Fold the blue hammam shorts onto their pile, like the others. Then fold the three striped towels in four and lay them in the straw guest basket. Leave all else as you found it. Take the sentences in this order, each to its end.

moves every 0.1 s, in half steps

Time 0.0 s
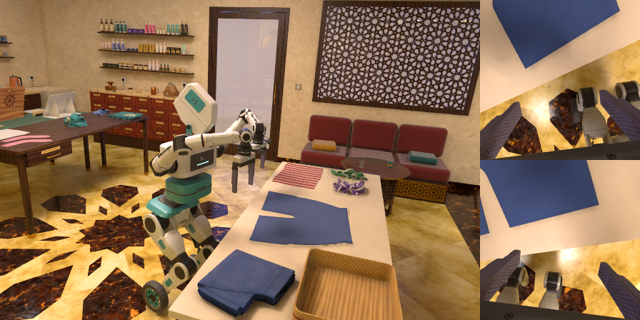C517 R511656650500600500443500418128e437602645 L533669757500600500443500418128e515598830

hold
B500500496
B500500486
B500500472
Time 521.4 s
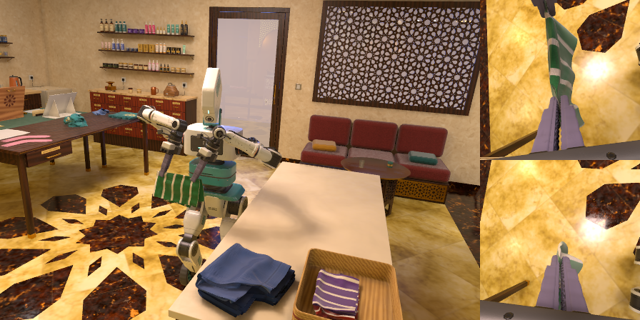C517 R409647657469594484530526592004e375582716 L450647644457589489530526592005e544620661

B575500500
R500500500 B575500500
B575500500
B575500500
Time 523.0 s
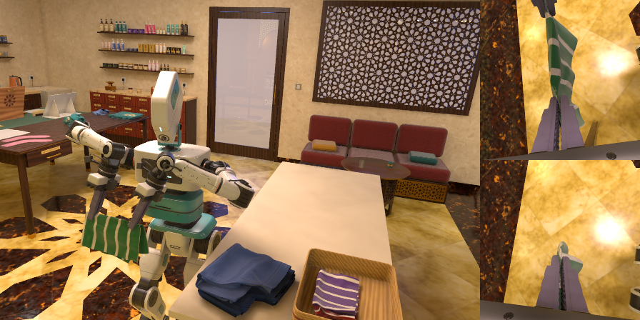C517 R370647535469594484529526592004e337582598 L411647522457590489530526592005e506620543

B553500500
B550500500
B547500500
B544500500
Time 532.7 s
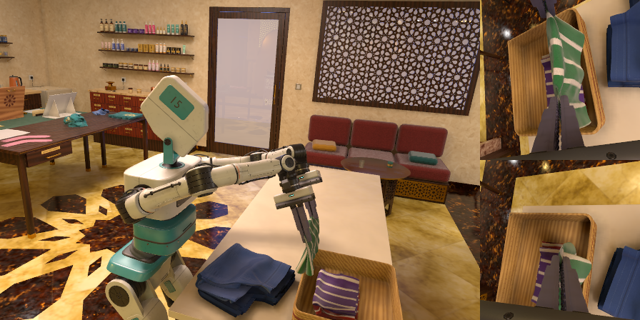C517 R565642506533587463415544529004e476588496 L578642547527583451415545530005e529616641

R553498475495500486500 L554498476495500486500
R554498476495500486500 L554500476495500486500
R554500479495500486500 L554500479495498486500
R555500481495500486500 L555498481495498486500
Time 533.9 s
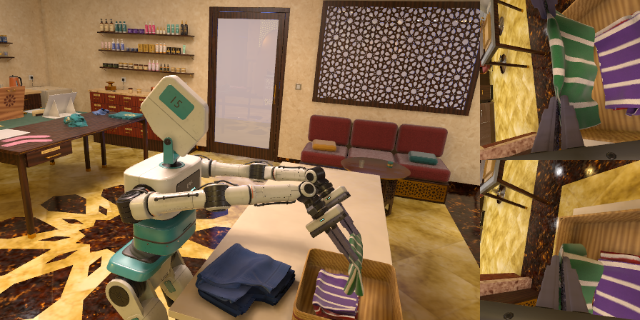C517 R602651492559566454435573522004e488606508 L616650533552563442436573522005e528624623

R534540489495500489500 L535540490496500488500
R527548493497500492500 L527548490
R523556494498500494500 L523558494498498494500
R517560493499500496500 L515560494498498494500
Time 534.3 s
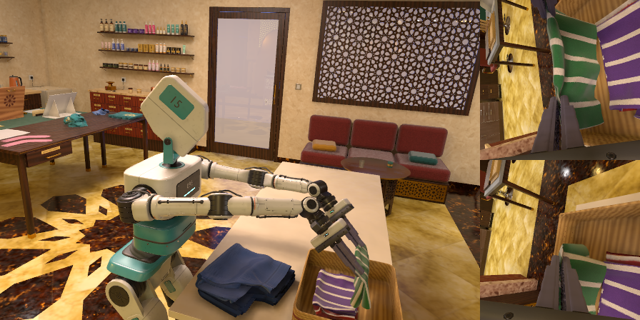C517 R607660490562562453439576521004e490616513 L621660531555560442439577521005e527630619

R510558498 L509558499
R492548503501500502500 L491548504500500503500e504516512
R473538510502500506500 L473538510503500508500e506510530
R453530513504500512500 L453530516505500514500
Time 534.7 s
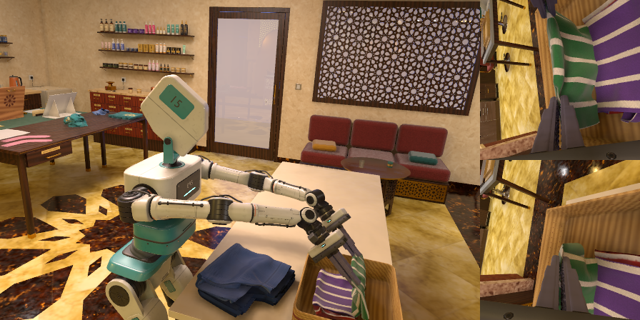C517 R606671491562563453438576521004e490619510 L619671532555560442439576521005e528635622

R442532519505500518500 L442532519505500518500
R444532518505500518500 L447534518505502518500
R452538515506500515500 L454540515504502517500
R459542512506500515500 L460542513505500514500
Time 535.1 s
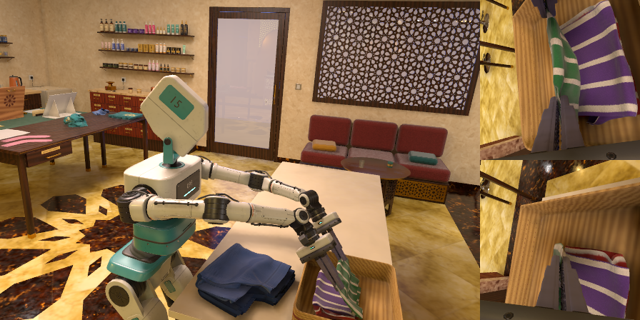C517 R593680495553573456429566524004e488615502 L607679536546570445429566524005e528638630

R464542511506500515500e501500494 L464540511505500514500
R468538510505500514500 L468538510505500514500
R473534510504500512500 L473534510505500514500
R476530507504500512500 L477528509504500512500
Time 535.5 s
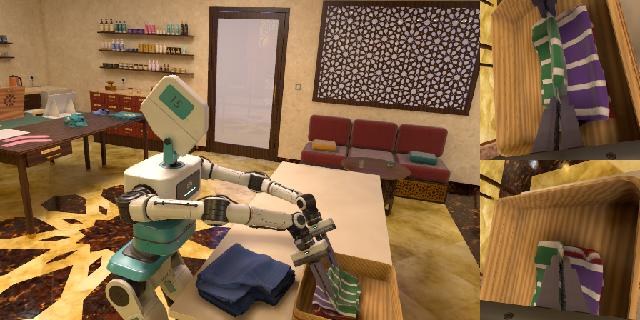C517 R587688497545579459423558526004e488615500 L600687538539576447423558527005e528640633

R480524507504500512500 L480524507504500512500
R485520506502500510500 L483520504504500509500
R488516504503502508500 L488516504503500508500
R492512503 L492512503
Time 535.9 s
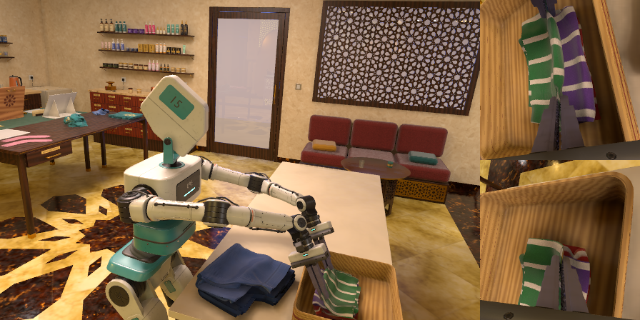C517 R583692498540583461419552528004e488617501 L597691539534579449419552528005e528641633

R496506501501500502500 L496506501
L498502501501500502500
L500500500
hold
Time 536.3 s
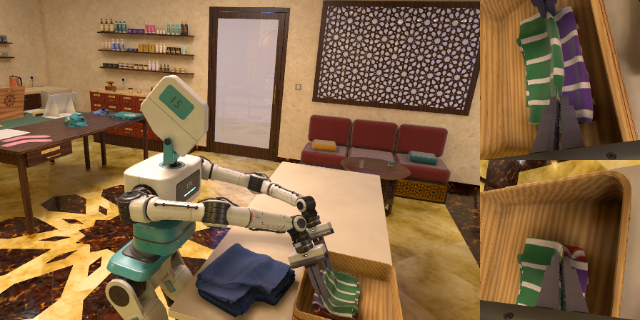C517 R583693498539583461419551528004e488617500 L597692539533580449419551528005e528642632

hold
R500500500500500500522 L500500500500500500522
hold
hold
hold
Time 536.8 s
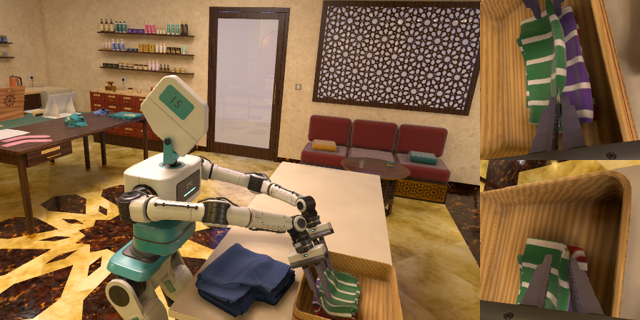C517 R583693498539583461419551528026e488617500 L597692539533580449419552528017e528642632

hold
hold
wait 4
L500498500
R498498501 L498498501
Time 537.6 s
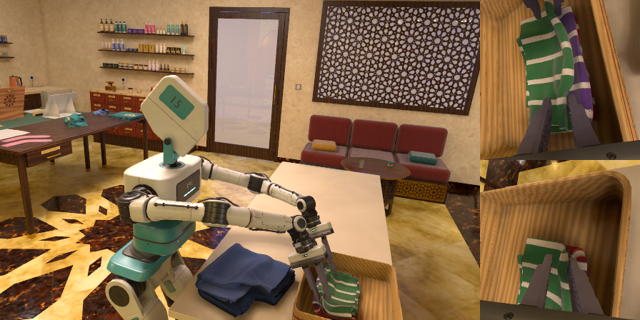C517 R583693499539583461419551528026e488617500 L597692539533580449419551528027e528642632

R497498502500500503500 L496498501500500503500
R491496501501500509500 L492498503502500506500
R485496506504500512500 L486496505502500510500
R483494507505500511500 L482492505504500512500
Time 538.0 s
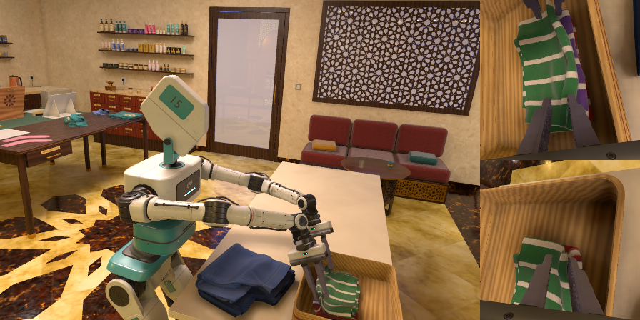C517 R581692499534586463416546529026e488617501 L595691540528582450416546529027e528641632

R480492507504500509500 L480490507504500512500
R481488504503500508500 L482490505504500509500
R485486506502500506500 L485486506
R486480505502500506500 L486480505502500503500
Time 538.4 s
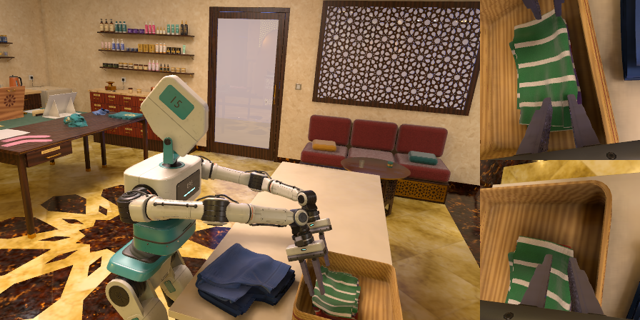C517 R577689501529589464413541529026e488615500 L591688542524585452414541530027e528639632

R486476505501500504500 L487476506501500504500e504478509
R488472504 L487472502e504478509
R490468502 L490468502e503484508
R493458500 L492460503501500502500
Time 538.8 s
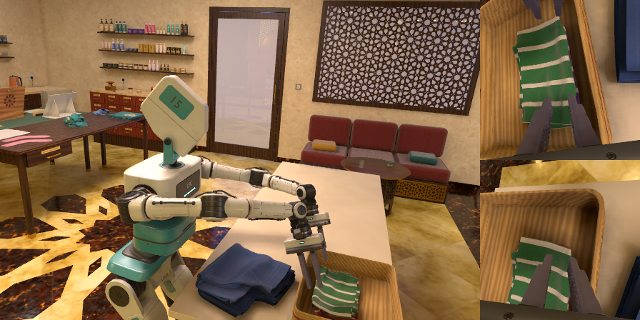C517 R575682501528589465413539530026e486611499 L588682542522585453413539530027e529635634

R494452502 L494452502
R495448503 L494448502
R492446503 L494446502
R488446504 L491444504
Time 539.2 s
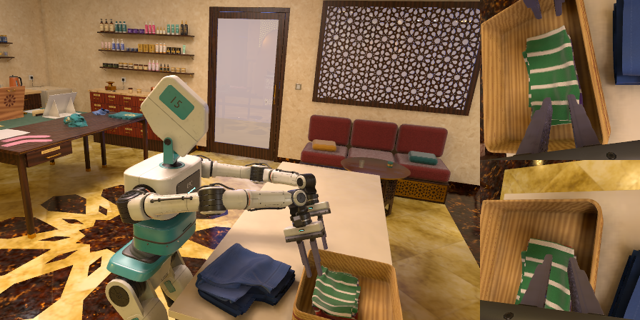C517 R573672502528589465413539529026e485605498 L587672543522585453413539530027e529630634

R481446504501500502500 L480446507
R469446507 L468446510
R457446516500500503500 L458446513501500502500
R445446519501500504500 L447446518501500504500
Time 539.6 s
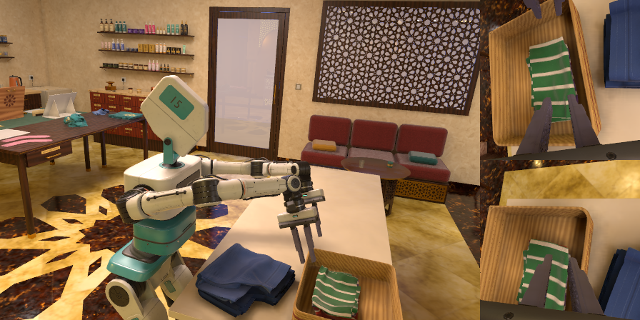C517 R567660504528590465413538529026e481597495 L581660545522586453413539530027e530625638

R439446521 L436446521501502504500
R435450519501502504500 L436450521501502504500e495474535
R439456518501502504500e471460486 L441458520503500505500
R448466517502500506500 L449466519
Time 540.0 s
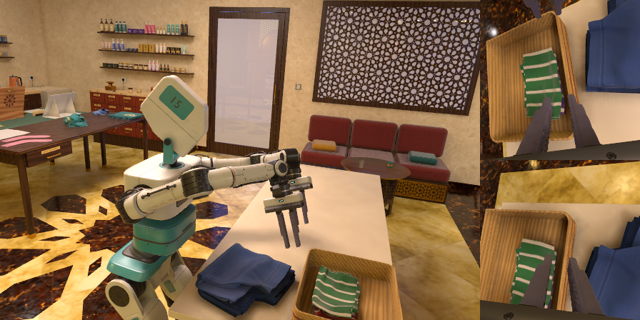C517 R552648509525590466412536530026e474588491 L566648550519587454412536531027e529620645

R458474513 L458472513501500504500
R473484510 L473484510
R485490506 L483490504
R492496503 L491494501
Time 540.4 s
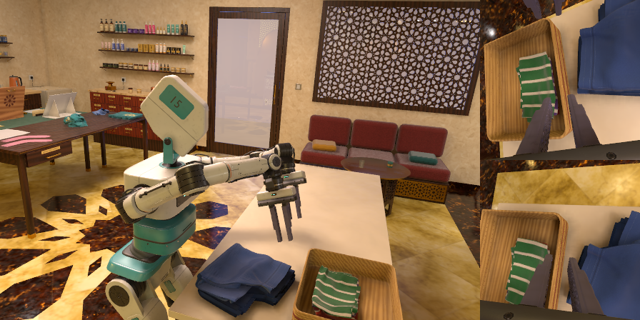C517 R547645511524591466411535530026e470585489 L561644552518587454411535530027e528618648

R498498501
hold
hold
R486496505500500500540 L488494504500500500540
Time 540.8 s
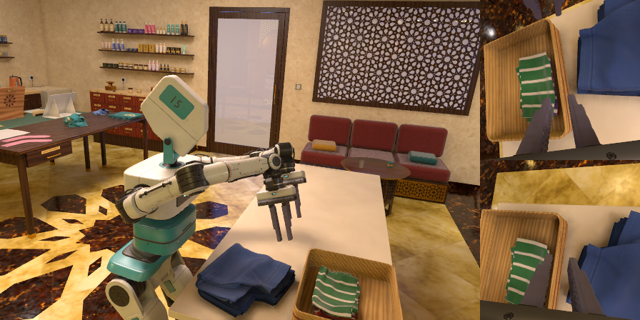C517 R546645511524591466411534530026e470584489 L560644552518587454411534531027e528618648

R470488509500500500540 L471488508500500500540
R452478515500500500540 L453478516500500500540
R439472518501500502540 L441474520500500500540
R435472522501500502540 L435472522500500500540
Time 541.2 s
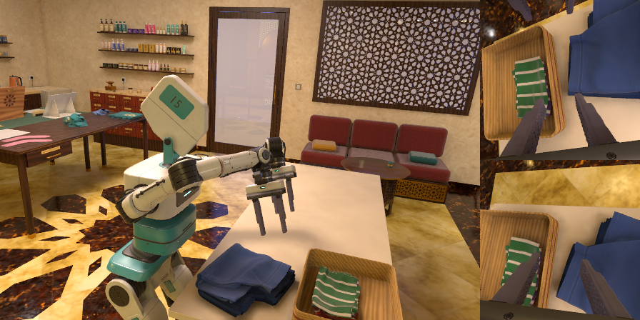C517 R535640515524591467411534530076e466581486 L549639556518587454411535530060e528616652

R436472521500502500523 L435472522501500502540
R435472522e468472496 L435472522501502502500
R436472521 L438472519
R448478517 L448478517
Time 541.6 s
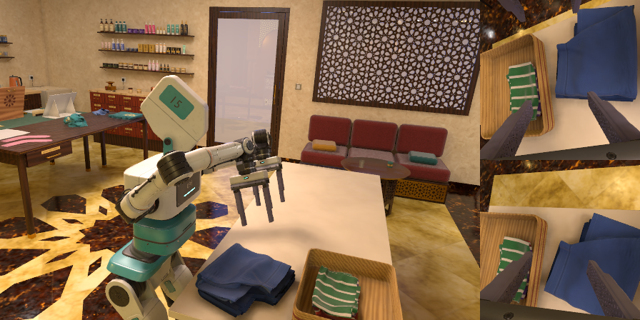C517 R522634520524591466411535530089e458575484 L536633560518587454412535531090e526613656

R464484511 L464484511
R482492505500500503500 L482494505
hold
L500500500
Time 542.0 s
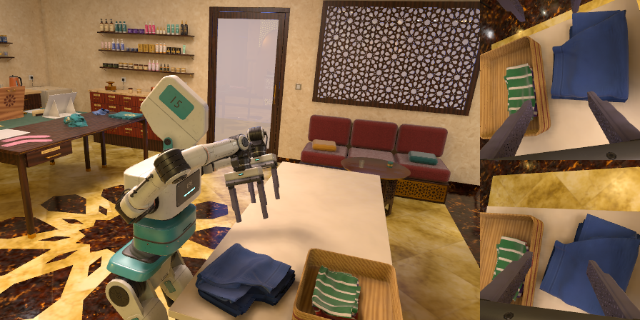C517 R518632521523591466411534530089e456574484 L532632562518587454411534531090e526612657

L500500500
hold
hold
hold
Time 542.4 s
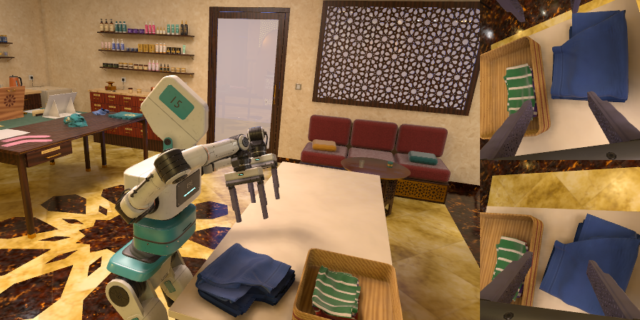C517 R518632521523591466411534530089e457574484 L532632562518587454411534531090e526612657

hold
hold
hold
hold
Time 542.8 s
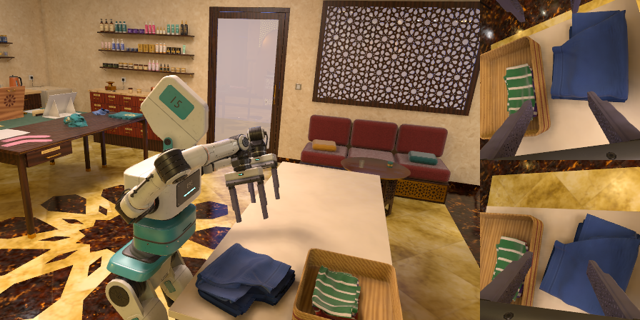C517 R518632521523591466411534530089e457574484 L532632562518587454411534531090e526612657

done
